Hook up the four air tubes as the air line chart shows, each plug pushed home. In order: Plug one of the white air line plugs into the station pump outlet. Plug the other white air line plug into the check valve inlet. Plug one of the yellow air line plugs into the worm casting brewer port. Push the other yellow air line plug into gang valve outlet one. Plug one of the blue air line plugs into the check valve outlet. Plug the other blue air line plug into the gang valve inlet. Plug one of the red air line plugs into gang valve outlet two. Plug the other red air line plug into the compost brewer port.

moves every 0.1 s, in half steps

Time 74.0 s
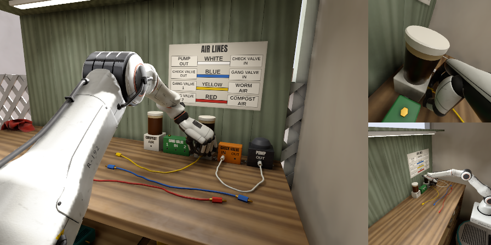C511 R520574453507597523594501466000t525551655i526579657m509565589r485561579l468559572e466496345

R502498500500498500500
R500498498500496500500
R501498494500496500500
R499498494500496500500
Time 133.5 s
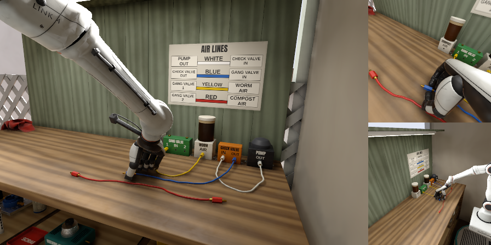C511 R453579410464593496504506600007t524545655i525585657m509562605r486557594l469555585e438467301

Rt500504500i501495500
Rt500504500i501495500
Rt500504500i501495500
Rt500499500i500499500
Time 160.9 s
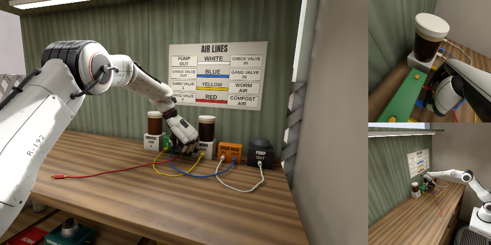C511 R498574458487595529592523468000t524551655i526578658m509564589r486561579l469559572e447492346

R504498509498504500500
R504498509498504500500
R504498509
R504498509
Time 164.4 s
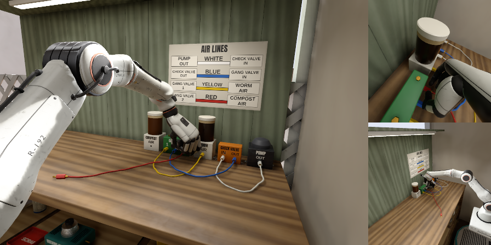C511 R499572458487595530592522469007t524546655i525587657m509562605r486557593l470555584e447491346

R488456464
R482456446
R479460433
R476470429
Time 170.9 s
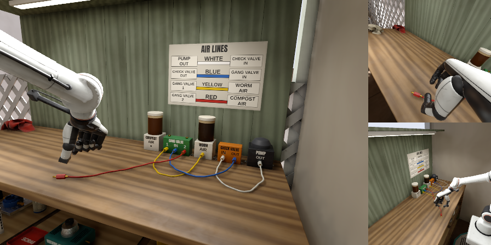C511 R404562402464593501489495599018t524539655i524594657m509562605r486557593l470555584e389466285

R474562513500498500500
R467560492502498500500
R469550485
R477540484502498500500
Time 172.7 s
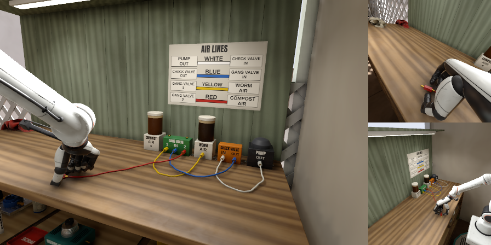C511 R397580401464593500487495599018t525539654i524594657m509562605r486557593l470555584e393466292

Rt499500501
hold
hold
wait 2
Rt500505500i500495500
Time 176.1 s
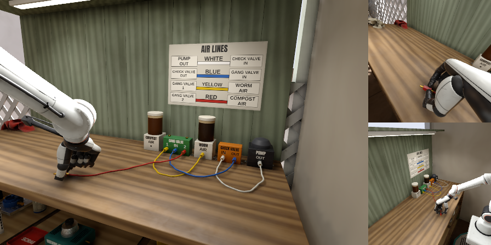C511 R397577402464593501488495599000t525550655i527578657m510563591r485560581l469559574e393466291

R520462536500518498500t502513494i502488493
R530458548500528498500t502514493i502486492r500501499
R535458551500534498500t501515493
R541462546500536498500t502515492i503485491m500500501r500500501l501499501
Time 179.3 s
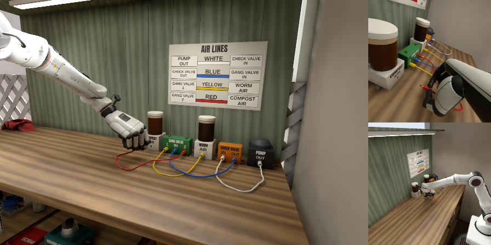C511 R449569449509596526594500467000t525551655i527578658m510564590r486561580l469559573e400477341

R505500503
R502498499t503523488i504478485m500500499l500500499
Rt502519490i503482488m500501498r499501498
Rt502514493i502486491m500501496r499501497l500501498
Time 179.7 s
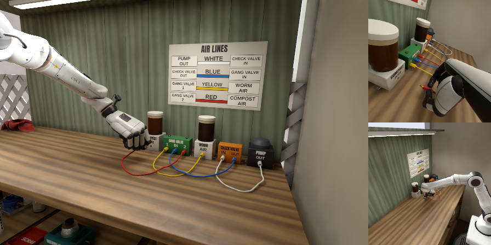C511 R449569450509596526594500467000t525551655i527578658m510564589r486561579l468559572e400477342

Rt502511495i502489493m500501498
Rr500500499l501500500
Rm500499501r500500501
hold
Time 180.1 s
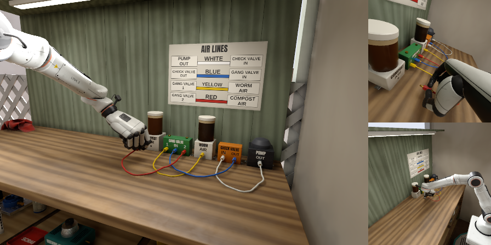C511 R449569450509596526595500467000t526550655i527578658m510565587r485562578l468560571e400477342

hold
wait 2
R507506514
R514512530498502501500
R520520548496502501500t501513494i501487493m500500501l501500501
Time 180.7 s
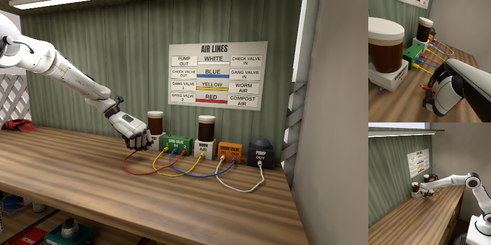C511 R451571455509597525594500466000t526550655i527578658m510564588r485562579l468560572e401480346

R522520556496500501500t502515493i502485491
R520516554498500501500t502517491i503483489
R519508543500500502500t503520490i504481488
R512500527500500500500t503522488i504479486
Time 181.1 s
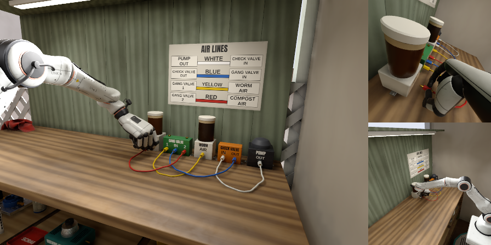C511 R455575466508597521594500466000t525551655i528578658m510564589r485562579l469560572e404490358

R507498516t503524487i503477484
R503496507
hold
Rt503520489i504481487
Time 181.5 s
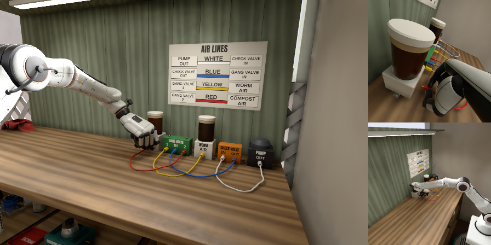C511 R455574467508597522594500466000t525551655i526578658m510564589r485562579l469560572e404492360

Rt502516492i503484490m500501498r500501498l500501498
Rt502511494i502489493
Rm500500499r500500499l500500499
Rm500499501l501499501
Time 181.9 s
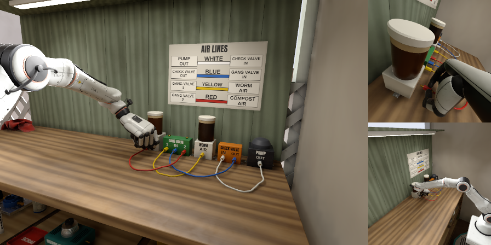C511 R455574467508597522594500466000t525550655i526578657m510564588r486562578l468560571e404492360

hold
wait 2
R503498505
R506498510
R506500510
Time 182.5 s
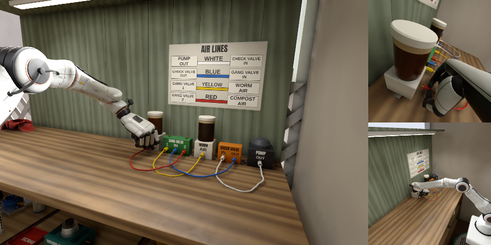C511 R456574469508597522594500466000t525550655i526578657m510564588r486562578l468560571e404493361

R504498509t501512495i502489494m500500501r500500501l501500501
R503498507
R503498507
R503498503t502513494i503488493
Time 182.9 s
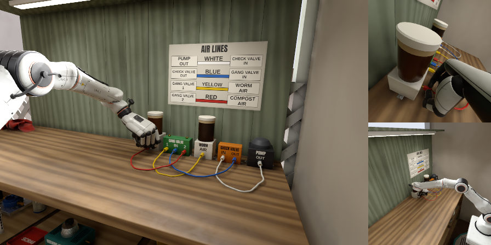C511 R456574471508597522594500466000t525550655i526578657m510564589r486562579l469560572e405495362

Rt502515493i503486491
Rt502518492i503483490
Rt503520490i503481488
R502498500t503523488i503478486
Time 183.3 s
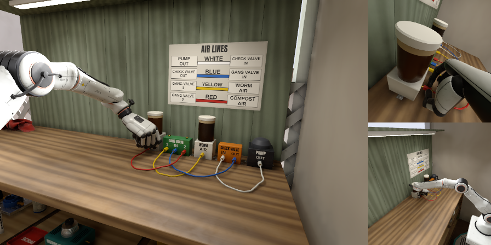C511 R457575471508597522594500466000t525551655i528578658m510564589r486562579l469560572e405495363

R501494504500502500500t503524487i502476484
R503496507498504501500i504477484
R504496509498504501500
R504498509500504500500
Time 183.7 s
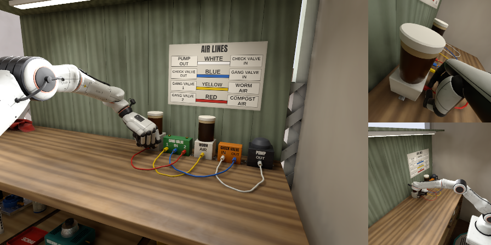C511 R457574472508598520593500463000t523551655i526578658m510564589r486562579l469560572e405497365

R504498507500504500500
R506498510
R506498510
R506498510500500498500
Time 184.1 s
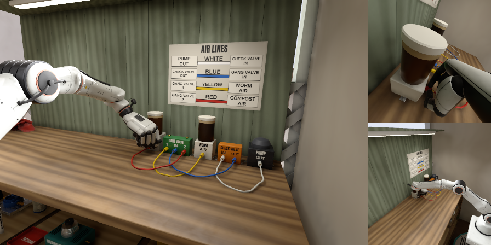C511 R457574473508598520592500462000t522551655i526578658m510564589r486562579l469560572e405499366

R506498510
R506498510
hold
hold
R502498500500498500500
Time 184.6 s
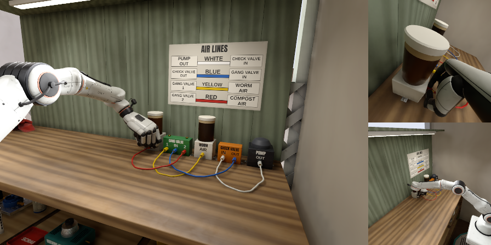C511 R457574474509598520592500462000t522551655i526578658m510564589r486562579l469560572e405500367

R503498497500494500500
R501498494
R500500492502496500500
Rt504521488i505478485
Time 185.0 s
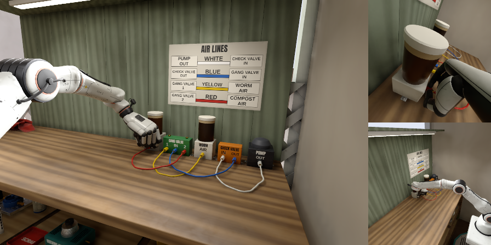C511 R457574473508597522594500465000t523551655i526578658m510564589r486562579l469560572e405498365

Rt504522488
Rt504523487i505477484
hold
Rt503518491i504482489
R501498496t501506497i501494497
R501498496t500499500i500501500
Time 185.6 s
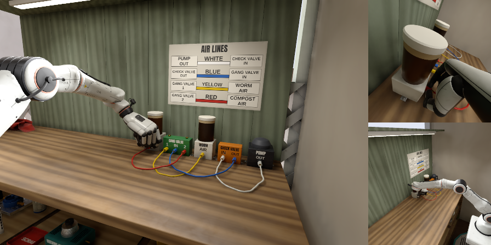C511 R457574473508597522594500465000t524550655i526578658m510564589r486562579l469560572e405497365

Rt500499500
Rt500498500i500502500
R501494496t500498500i500503500
R499488496t500494500i499508500m500499503r500499502l500499502
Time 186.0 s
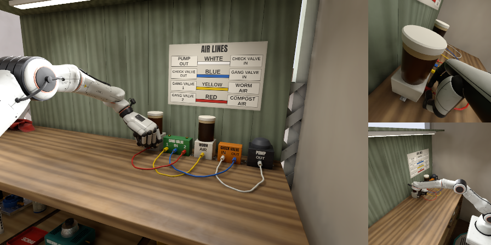C511 R457574473508597521594500465003t524548655i526581658m510564589r486562579l469560572e405497365

R498474491i499508499m500499508r500500505
R495464485t500498500i499505499m499497510r500498506l501497507
R489456467t501502499m499498510r500497509l502496506
R483456449m499500508r500497507l501498507
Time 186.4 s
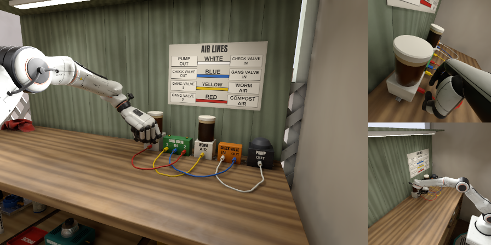C511 R455566468508597522594500466007t524545655i525588657m509561601r486558588l470556579e404493360

R478462435m500500503r500499503l501499506
R477472431m500501503r500500503l500501504
R481480440r500500503l501500502
R486486456m500501503
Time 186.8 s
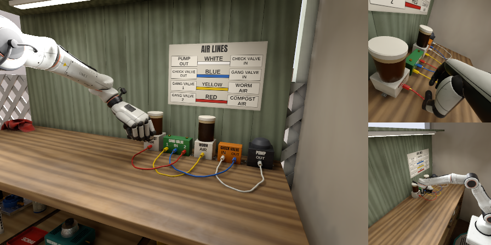C511 R451560455508597523594500466007t525546654i525588657m509561604r486558593l470556584e402481347

R491492475r500499502
hold
R500500498
hold
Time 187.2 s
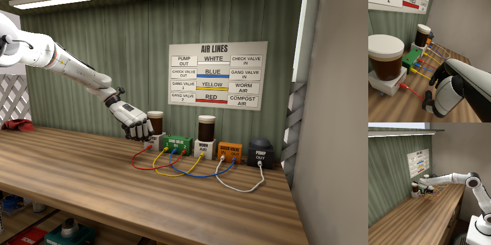C511 R450560453508597522594500465007t525546654i525588657m509562605r486557594l470556584e401480345

Rl500500501
hold
R499496496t500497500i500502499
R493488478t499492500i499507499
R485476458504500499500
R478462437507500497500
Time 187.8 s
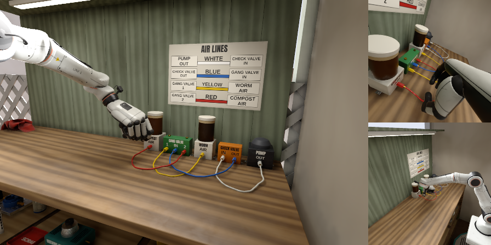C511 R449558448508597523594500465016t524540654i524594656m509562606r486557594l470555585e400476340

R475454424507500497500
R472454418507500497500
R470454415507498497500
R470452415507498497500
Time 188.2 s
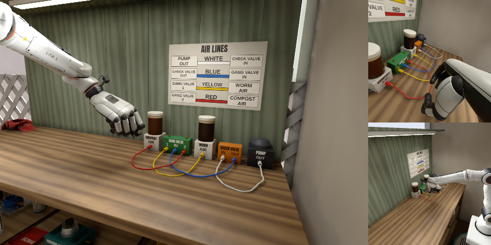C511 R443548432511595530594500466019t524538654i524595656m509562606r486557594l470555585e397468319

R474454418507500497500
R477462431
R483472451502500500500
R491486475500500500500
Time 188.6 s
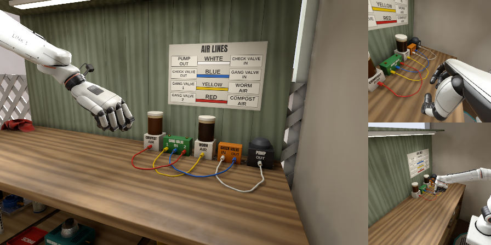C511 R438540417512593535594500467019t524538654i524595656m509562606r486557594l470555585e396465300

R498496491
hold
hold
hold
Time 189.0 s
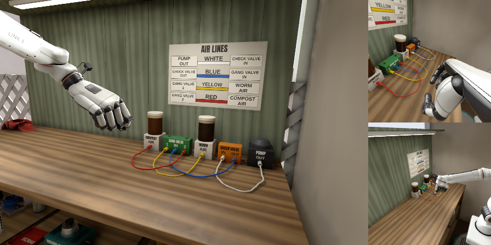C511 R437539416512593534594500467019t524538654i524595656m509562606r486557594l470555585e396465299

hold
hold
hold
hold
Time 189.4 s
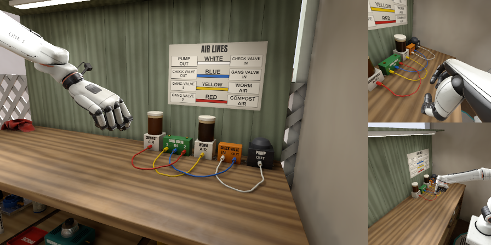C511 R437540416512593534594500467019t524538654i524595656m509562606r486557594l470555585e396465300

hold
hold
hold
hold
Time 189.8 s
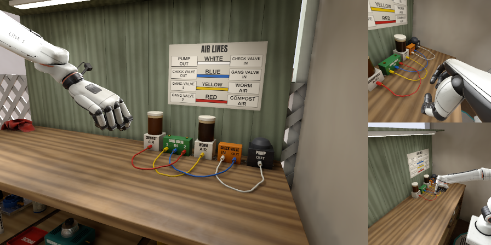C511 R437540416512593534594500467019t524538654i524595656m509562606r486557594l470555585e396465300

done
